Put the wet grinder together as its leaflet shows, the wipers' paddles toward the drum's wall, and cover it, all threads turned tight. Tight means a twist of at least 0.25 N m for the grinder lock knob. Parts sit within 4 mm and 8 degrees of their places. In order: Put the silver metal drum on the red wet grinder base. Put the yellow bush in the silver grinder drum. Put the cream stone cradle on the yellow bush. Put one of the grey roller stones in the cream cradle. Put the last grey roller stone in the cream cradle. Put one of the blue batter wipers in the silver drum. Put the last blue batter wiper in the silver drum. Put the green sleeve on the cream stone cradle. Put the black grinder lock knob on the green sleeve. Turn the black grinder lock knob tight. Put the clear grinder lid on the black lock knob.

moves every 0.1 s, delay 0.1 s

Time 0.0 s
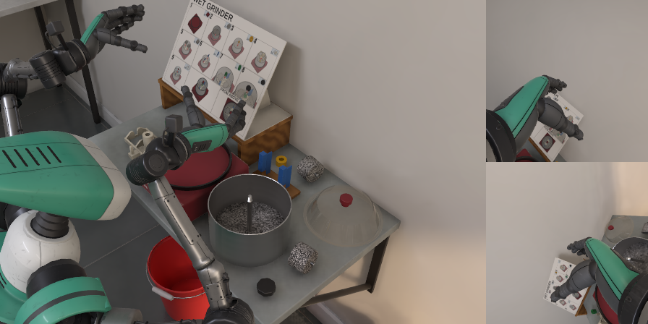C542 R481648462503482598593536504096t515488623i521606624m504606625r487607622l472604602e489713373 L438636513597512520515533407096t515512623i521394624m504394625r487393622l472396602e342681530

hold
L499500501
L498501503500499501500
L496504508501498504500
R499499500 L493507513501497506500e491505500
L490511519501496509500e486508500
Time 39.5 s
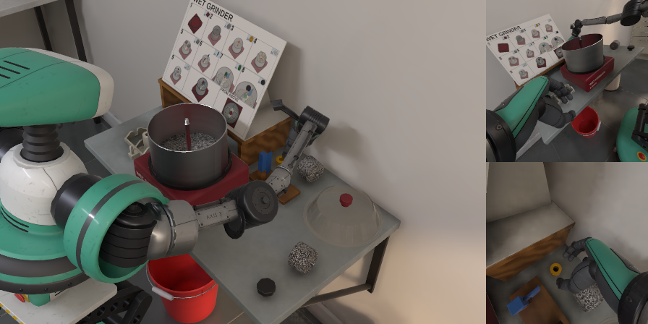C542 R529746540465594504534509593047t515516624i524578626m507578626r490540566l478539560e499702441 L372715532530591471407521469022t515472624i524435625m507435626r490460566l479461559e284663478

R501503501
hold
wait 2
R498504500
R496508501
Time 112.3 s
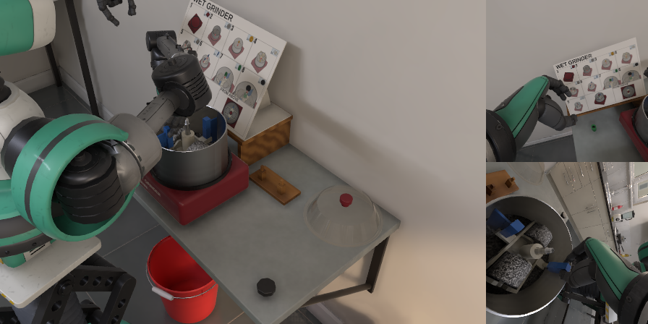C542 R447703507465591477566507426003t515534624i516559626m507545562r490542556l478541551e466637458 L411662584541591490435521427040t515481624i524426625m507426625r490460566l478461559e323664520

R501505500
R500505500
R500505500e500507500
R500505500
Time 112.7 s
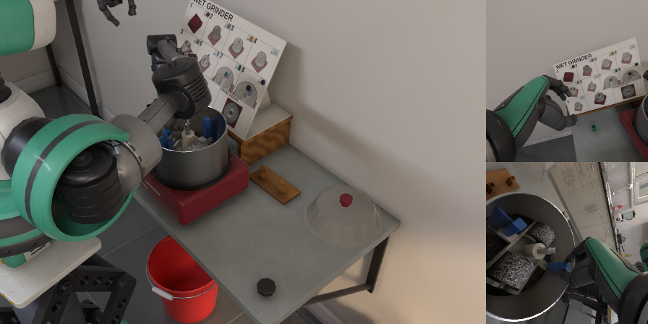C542 R448706507465591477567507426003t515534624i516559626m507545562r490542556l478541551e466639458 L411662584541591490435521427040t515481624i524426625m507426625r490460566l478461559e323664520

R500505500
R500505500500501499500
R500505500
R500505500e500508500
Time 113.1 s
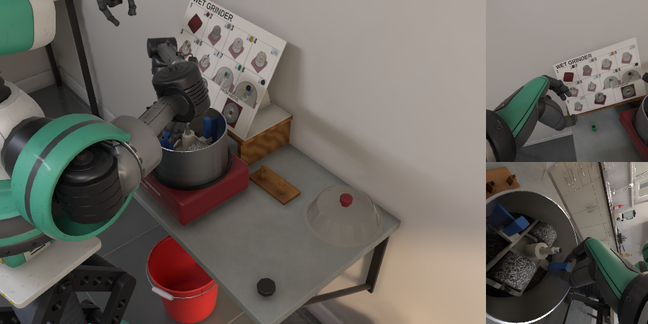C542 R448708507465591478566507425003t515534624i516559626m507545562r490542556l478541551e466641458 L411662584541591490435521427040t515481624i524426625m507426625r490460566l478461559e323664520

R500506500
R500506500
R500505500
R500505500
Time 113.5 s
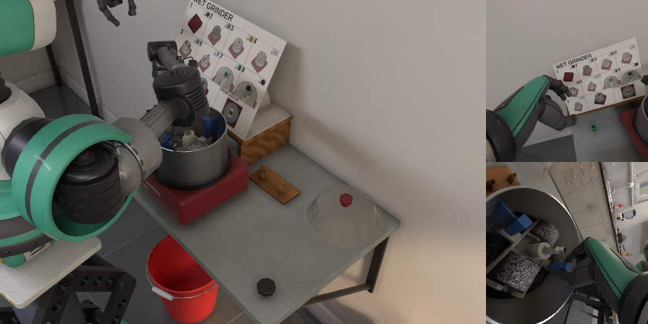C542 R447710507465591477566507425003t515534624i516559626m507545562r490542556l478541551e465643458 L411662584541591490435521427040t515481624i524426625m507426625r490460566l478461559e323664520

R500504500
hold
hold
hold
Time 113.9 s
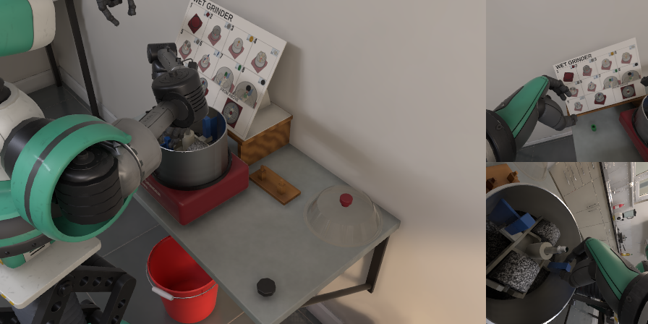C542 R447711507465591477566507425003t515534624i516559626m507545562r490542556l478541551e465644458 L411662584541591490435521427040t515481624i524426625m507426625r490460566l478461559e323664520

Lt500501500i500498500
Lt500507501i498491502m499510495
Lt500518501i496483501m498522480
Lt500523500i495476499m499528461
Lt500522498i494480497m501518458
Lt500514497i495488497m501506474
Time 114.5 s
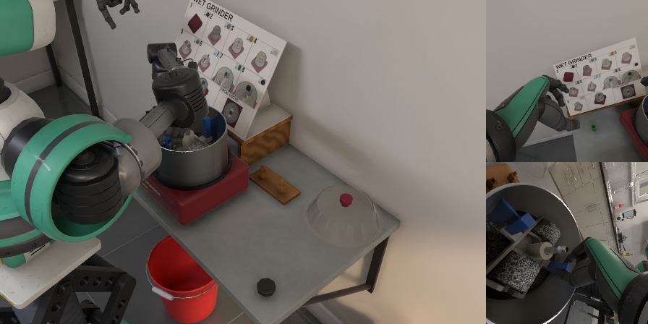C542 R447711507465591478566507425003t515534624i516559626m507545562r490542556l478541551e465644458 L411662584541591490435521427055t515498626i520407627m505450602r490460566l478461559e323664520

Lm501501490
Rt503516495r500501499 Lm500500497
Lm500500498
hold
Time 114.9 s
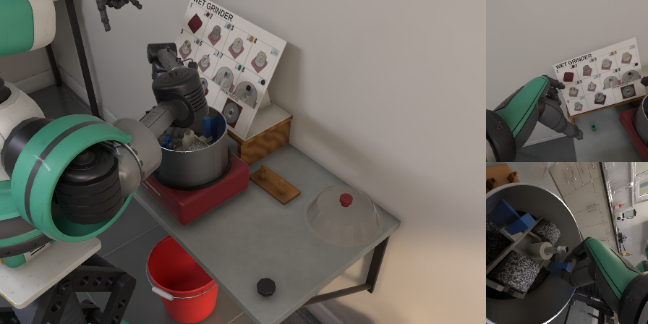C542 R447711507465591478566507425003t515534624i516559626m507545562r490543556l478541551e465644458 L411662584541591490435521427071t515512623i515395624m506456575r490460566l478461559e323664520

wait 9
R501500500t503511497i502487496 L502507500499498500500t500491502i500503501
Rt501503499i501496499 L503516500499496500500t500486502i500508502
Rt500499500i500501500 L506528500498493501500t500484501i500511501
R500500501t500499500i500501500 L507537500498490501500t500489500i500513500
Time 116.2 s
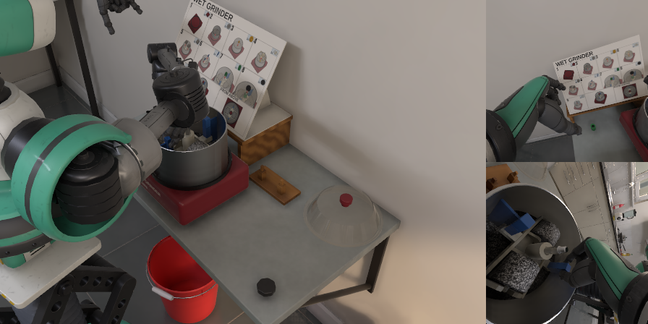C542 R447711507465591478566507425005t515532624i516560626m507545562r490543556l478541551e465644458 L412668584541591491439520423053t515499625i515404626m506456574r490460566l478461559e322666519

Rt500499500i500502500 L510547500497486501500t500490500i500510500
R500498500t500498500i500502500 L510552500496483501500t500488500i500511500
R500493499t500494500i499506499m500500502r500499502l500499501 L510552500496481500500t500494500i500512500
R500486499t500498500i499502499m500499505r500498504l500500503 L510549500496481500500t500497500i500510500
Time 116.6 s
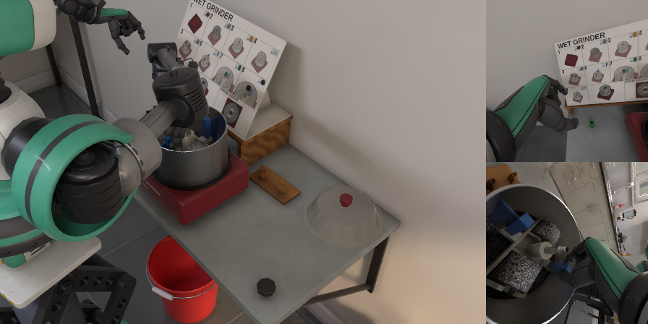C542 R447710507465591478566507425010t514529624i515564626m507545563r490543556l478541551e466643458 L416688585541591495457515411033t515486625i515419626m506456574r490460566l478461559e321673515

R501477497t500494500i499506500m500499503r500499503l500499503e506480498 L510548499496481500500t500498500i500505500
R502470493500498499500t500491500i500509500m499499507r500497504l501498506e510471495 L509547499496480501500i500502500
R507469485501495497500r500499505l501499504e519466489 L509547499496480500500t500497500
R511474475502493496500l501499504e525463484 L510548499496481500500i500505499
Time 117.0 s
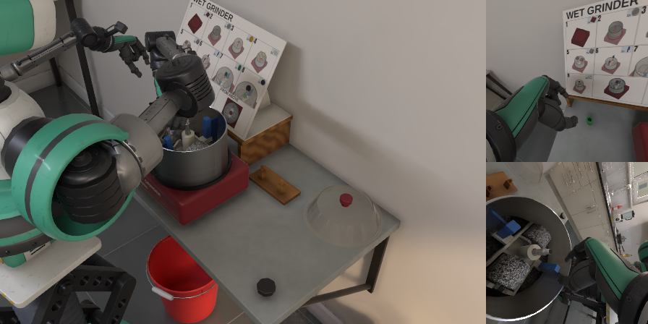C542 R449700504468592478568506427023t514521624i515573625m506543570r490539562l479539557e470633456 L420708585542591501483509402028t515484625i515424626m506456574r490460566l478461559e327682511

R517485464502491495500i500501500m500500502r500501503e528458478 L510550499496481499500t501492499i501510499m500500497r500500498l501500498
R522496456502489494500t501500500m500500502r500500502l500500502e529464473 L510550500496481499500t500499500i500499500m501500500r500500501l501500500
R527508453503487493500m500500502r500500502e531476470 L510549500497482499500t500501500m500500501r500500501
R529516454504486493500m500500502e529484470 L510547499497484499500
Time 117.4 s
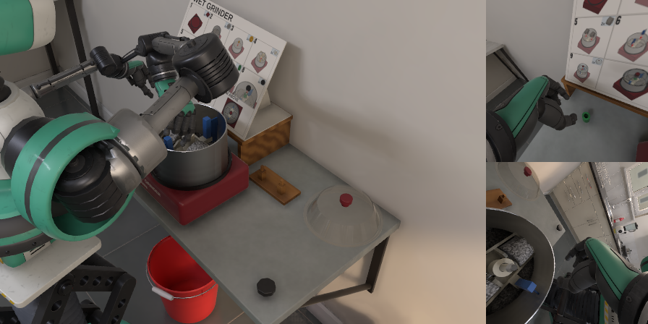C542 R457697488479595478579503439025t515519624i515575625m506543573r490540565l478539560e482619445 L424728585543590506509503400024t515481625i516426625m507457574r490460566l479461559e337690506

R530521457505485492500 L508541499498488499500
R531522459506485492500 L506531500499491500500
R532526460506484492500 L504522500499494500500
R533526462506484492500e524502469 L503513500
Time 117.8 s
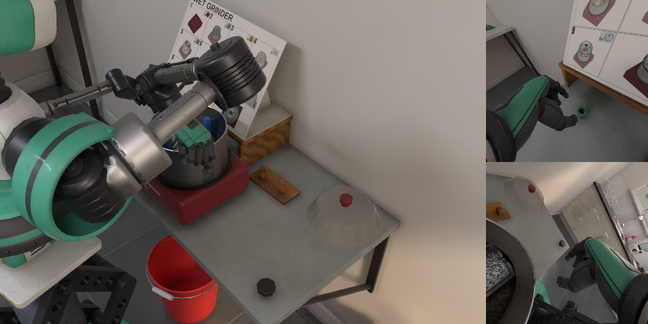C542 R471707471494598483590498457024t515520624i515575625m506543574r490540566l478539560e493616433 L426742585543590510522500402026t515482625i515424625m506457574r490460566l479461559e345695502

R534526464507484493500e526510465 L501506500500498500500
R535527464508484494500e531522455 L500503500
R536527464508484494500e532530446
R537527465508485494500e528534436
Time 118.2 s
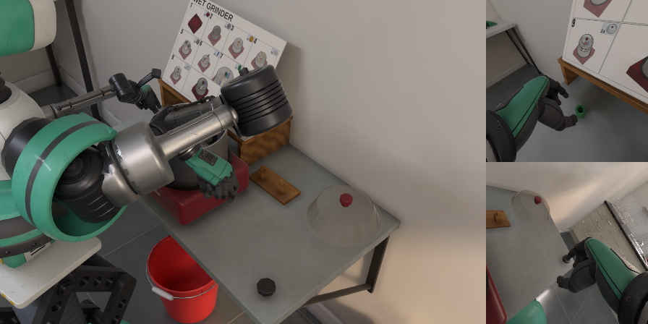C542 R485718457505600494597494478024t515520624i515575625m506543574r490540566l478539560e504623415 L427744585543590510524500403026t515482625i515424625m506457574r490460566l479461559e346695502

R537525466509486495500e521533427
R538525466509486495500e512533417
R536522467508488496500e501531413
R534519469507490497500e490526416
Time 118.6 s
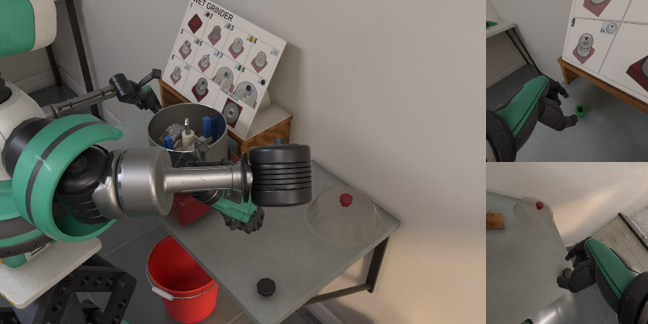C542 R499727446511599506599490495024t515520624i515575625m506543574r490540566l478539560e510633392 L427744585543590510524500403026t515482625i515424625m506457574r490460566l479461559e346695502

R529516473505492497500e484521431
R525512478504494497500e482515448
R518507484503496498500
R513504488
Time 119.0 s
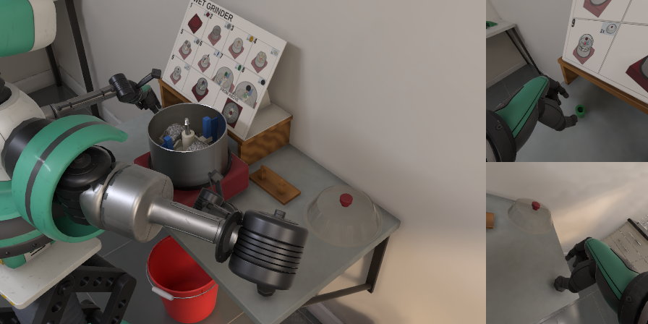C542 R510733436512598513599487505024t515520624i515575625m506543574r490540566l478539560e505642363 L427744585543590510524500403026t515482625i515424625m506457574r490460566l479461559e346695502

R507502493501499499500
hold
hold
hold
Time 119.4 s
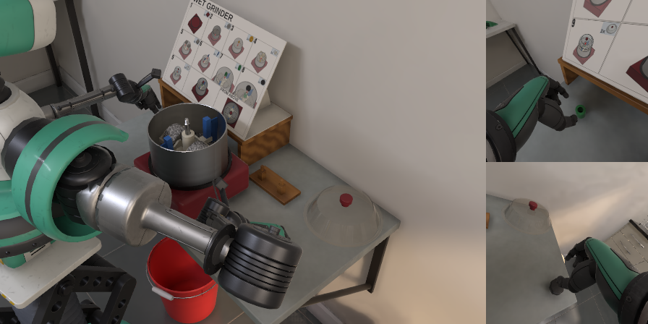C542 R512733433513598515599486506024t515520624i515575625m506543574r490540566l478539560e502643357 L427744585543590510524500403026t515482625i515424625m506457574r490460566l479461559e346695502

hold
hold
R501500501
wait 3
L502504499
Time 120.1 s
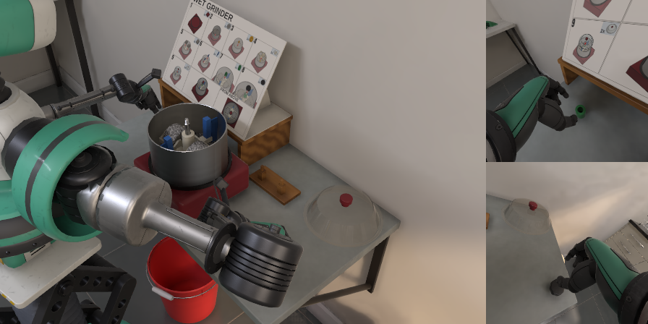C542 R512734434513598515599486506024t515520624i515575625m506543574r490540566l478539560e502643357 L427744585543590510524500403026t515482625i515424625m506457574r490460566l479461559e346695502

L505508499
L509513499
L511516500
L510519500
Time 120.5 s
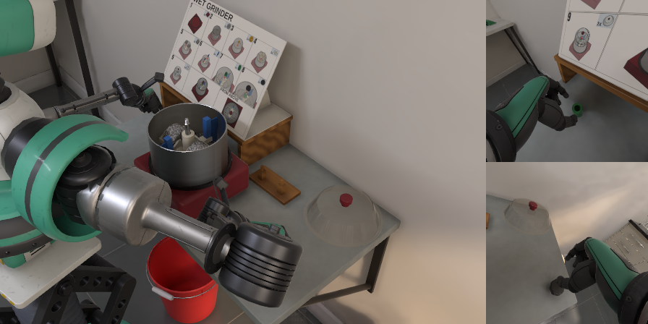C542 R512734434513598515599486506024t515520624i515575625m506543574r490540566l478539560e502643357 L430749585543590510524500403026t515482625i515424625m506457574r490460566l479461559e350696501

L509519501t500496500i500502500
L506516501t500494500i500505500
L504511501t500494500
L502506500t500495500i500504500
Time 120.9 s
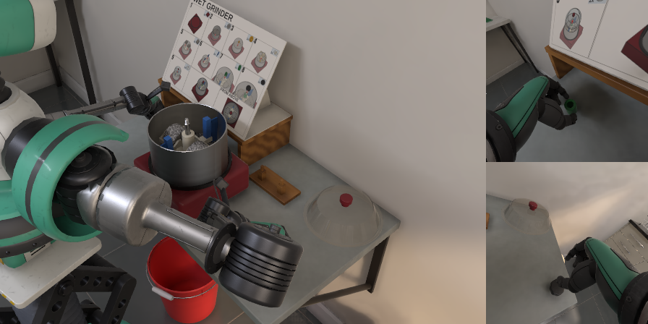C542 R512734434513598515599486506024t515520624i515575625m506543574r490540566l478539560e502643357 L432756585542590510524500403019t515477625i515428625m506457574r490460566l479461559e355696501

Lt500496500i500504500
Lt500496500i500504500
Lt500495500i500505500
Lt500495500i500505500
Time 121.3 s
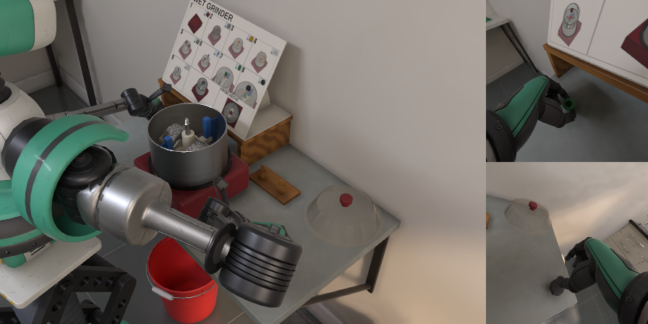C542 R512734434513598515599486506024t515520624i515575625m506543574r490540566l478539560e502643357 L433756585543590510524500403013t515473625i516432625m506457574r490460566l479461559e355696501

Lt500500499i499500500
Lt500494498i500506498m500500499r500500499
Lt501487496i502513496m500500497r500500497l500500498
Lt501483495i502517495
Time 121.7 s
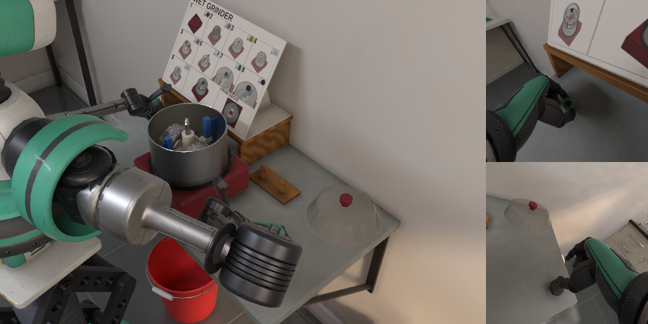C542 R512734434513598515599486506024t515520624i515575625m506543574r490540566l478539560e502643357 L433756585543590510524500403010t515471624i515434625m506456573r490460565l479461559e355696501

Lm500500497r500500497l500500497
Lm500500497r500500497
Lm500500497r500500497l501499498
Lm500500497r500500497l501499498
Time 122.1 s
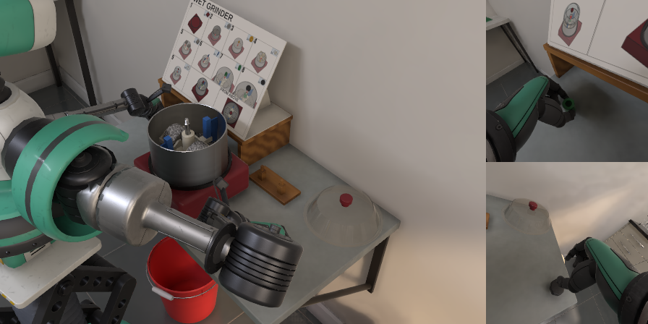C542 R512734434513598515599486506024t515520624i515575625m506543574r490540566l478539560e502643357 L433756585543590510524500403010t515470624i515435625m506456570r490460561l479461556e355696501

hold
L500498500m500500497r500499497l500500498
L500492500
L500484500500501500500m500500497l500500498
L501472497500502500500r499499498l500499498
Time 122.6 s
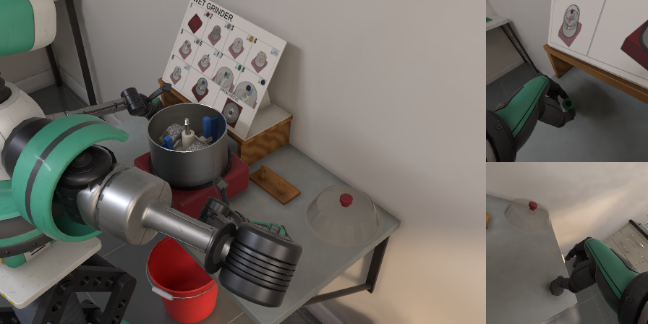C542 R512734434513598515599486506024t515520624i515575625m506543574r490540566l478539560e502643357 L433755585542590510524500403010t515470624i515435625m506456566r491459558l479460553e355696501

L503462493500503500500e485497505
L505454486500505500500m500499499r499499499e483496506
L507450480500507500500
L509450475499508500500
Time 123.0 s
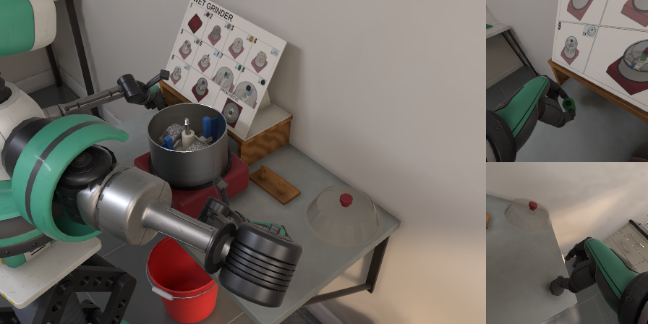C542 R512734434513598515599486506024t515520624i515575625m506543574r490540566l478539560e502643357 L434739581543590509519500402010t515470624i515435625m506456563r490458556l478459551e348694503

L510452472499508500500
L512454469499509500500
L513455467500509500500
L514457464500510500500e499495506
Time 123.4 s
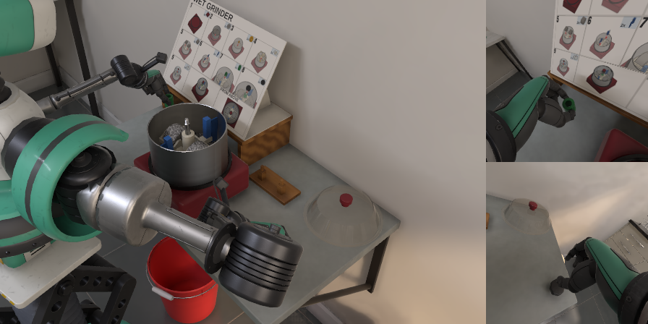C542 R512734434513598515599486506024t515520624i515575625m506543574r490540566l478539560e502643357 L439719569544590503507500400010t515470624i515435625m506455563r490458556l478459551e345694504

L515459462499510500500e501494507
L515461461499510500500
L515461460499510500500
L516464458500510500500
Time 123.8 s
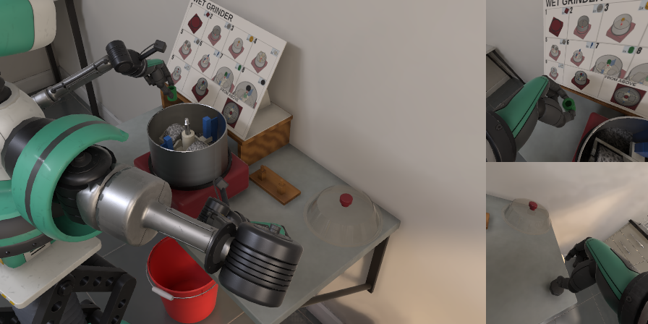C542 R512734434513598515599486506024t515520624i515575625m506543574r490540566l478539560e502643357 L444703554544590498494500400010t515470624i515435625m506455563r490458556l478459551e347692506

L517466456500510500500
L518469455499510500500
L517473455499509500500
L517481455500507500500
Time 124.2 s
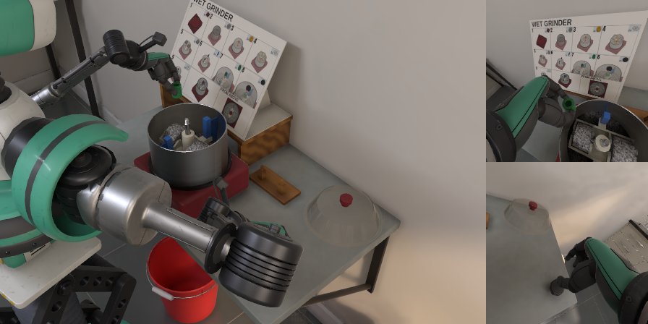C542 R512734434513598515599486506024t515520624i515575625m506543574r490540566l478539560e502643357 L450691538543590492483500402010t515470624i515435625m506455563r490458556l478459551e352691506

L516489458500506501500
L513501467500505501500
L509511476499504500500t500484495i503515495r500499500l500499500
L505514486e497504496
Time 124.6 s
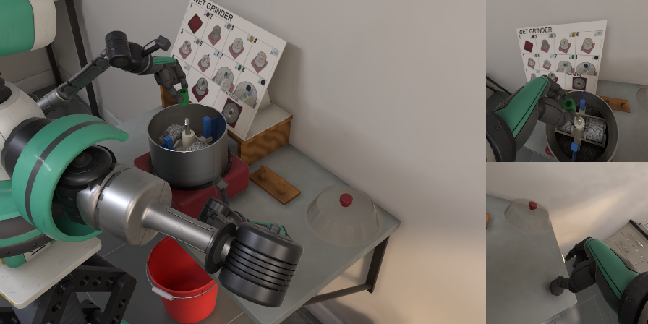C542 R512734434513598515599486506024t515520624i515575625m506543574r490540566l478539560e502643357 L457686521542590489474500403010t515470624i515435625m506455563r490458556l478459551e360692505

L502511493
L501506498500501500500
hold
L500501500
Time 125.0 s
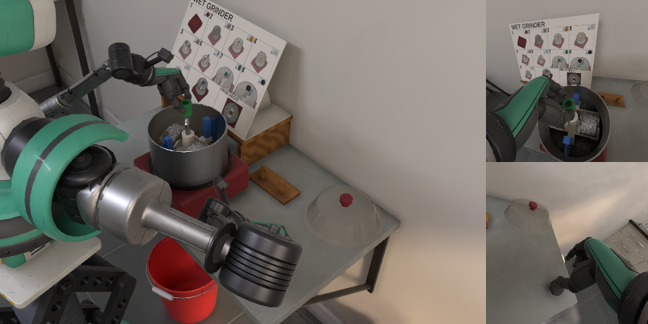C542 R512734434513598515599486506024t515520624i515575625m506543574r490540566l478539560e502643357 L458691517542590487472500404010t514470624i516435625m506455563r490457556l478458551e359693503

hold
hold
hold
L499503500
L499507500
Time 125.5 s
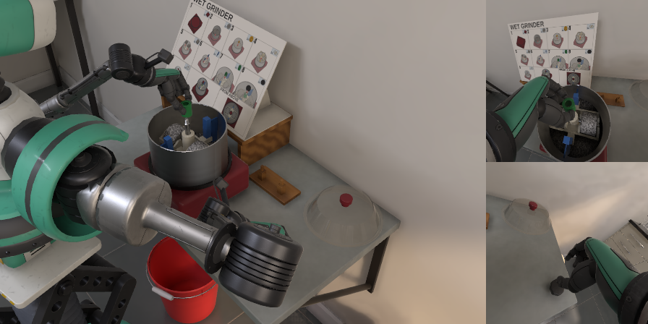C542 R512734434513598515599486506024t515520624i515575625m506543574r490540566l478539560e502643357 L458691517542590487472499404010t514470624i516435625m506455563r490457556l478458551e358693503

L499511500
L499512500
L499512500501500500500
L500512500
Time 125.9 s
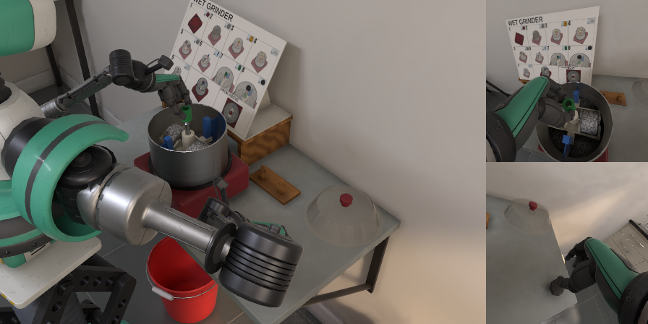C542 R512734434513598515599486506024t515520624i515575625m506543574r490540566l478539560e502643357 L458696517542590487472500404010t514470624i516435625m506455563r490457556l478458551e356695502

L500514500t503484495
L500515500
L500515500
L500514500
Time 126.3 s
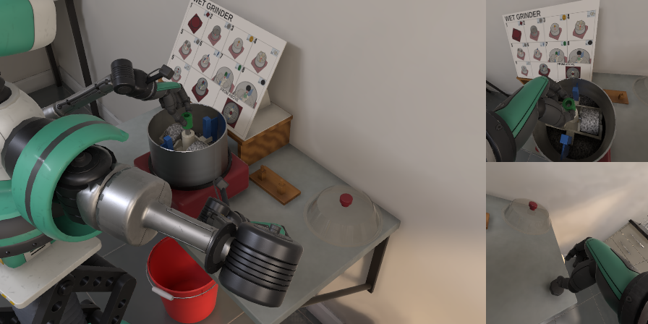C542 R512734434513598515599486506024t515520624i515575625m506543574r490540566l478539560e502643357 L458702517542590488471500404010t515470624i516435625m506455563r490457556l478458551e354696501

L500513500
L500511500
L500506500
hold
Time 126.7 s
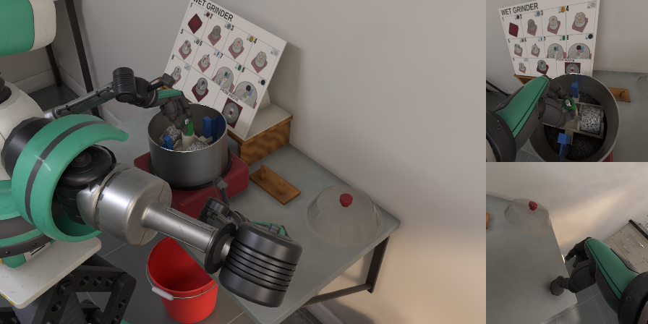C542 R512734434513598515599486506024t515520624i515575625m506543574r490540566l478539560e502643357 L458707517542590488471500404010t516470624i516435625m506455563r490457556l478458551e352697499

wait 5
L500499501
hold
hold
hold
R500504497499500501500t500494500i500505500 L500499500t501492498i501508498
R499509493497500503500t500490500i500510500 Lt500499500i500500501
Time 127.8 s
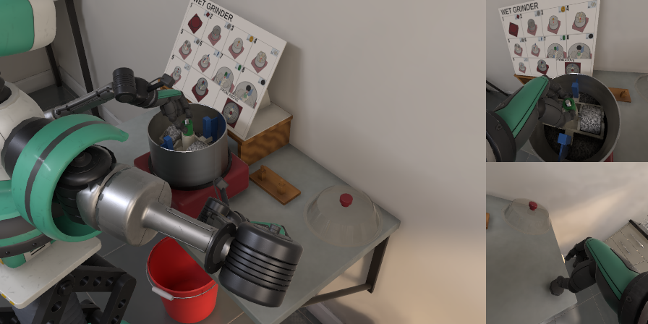C542 R512734434513598515599486506025t515519624i515575625m506543574r490540566l478539560e502643357 L458707518542590488471500404010t516470624i516435625m506455563r490457556l478458551e352697499

R498516488494500505500e498504499 Lt500501500i500499500
R498521485492501507500e499505499 L501499500t500501500i500499500
R498522484492501507500i500501500 Lt500502499i500498499
R498518486493500506500 L500498500t500502500i500498500
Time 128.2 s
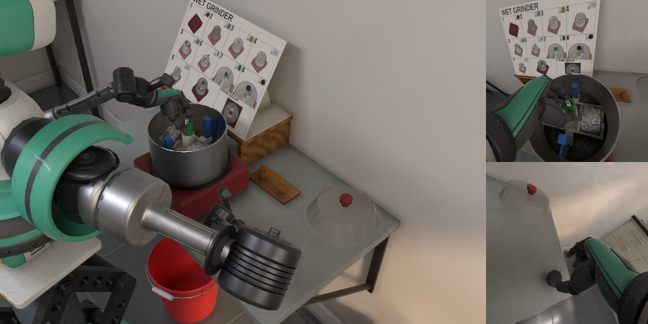C542 R511742427504600505600495506039t515510624i515584625m506543574r490540566l478539560e502644357 L458706518542590488471500404014t515473624i516433625m506455563r490457556l478458551e352697499

R498513490495500504500 L499494500t500506500i500495500m500501504r500501502l501502502
R499508494497500503500 L499487500m500501507r500502506l500501503
R499504497 L499481500m500501507l501502505
Re497504497 L498479501t500503500i499498500m500500506l500501503
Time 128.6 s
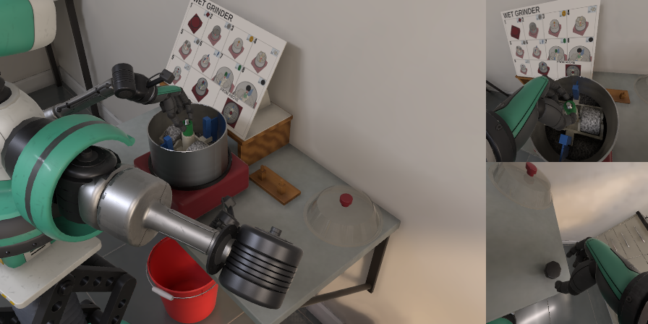C542 R510746424500600500600500506039t515509624i515584625m506543574r490540566l478539560e502645358 L458703518542590488472500404021t515478624i516428625m506457569r490459560l478459554e353697500

L492482508i499498500m500500504r500500502
L483487516501500500500r500500502l500500502e487493510
L473494526502500500500r500500502e473493510
R500499500 L465498534503500500500m500500501r500500502e463493508
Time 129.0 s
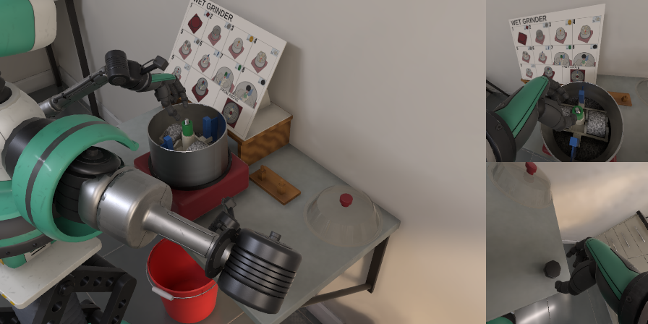C542 R510746424500600500600500506039t515509624i515584625m506543574r490540566l478539560e501646357 L453696522542590489472501404024t515480624i515426625m506457573r490459563l478460557e352695502

L461502538504500500500r500500502l500500501e457492505
L460504539505500500500
L460507539505500500500l501500501
L459508539505499500500
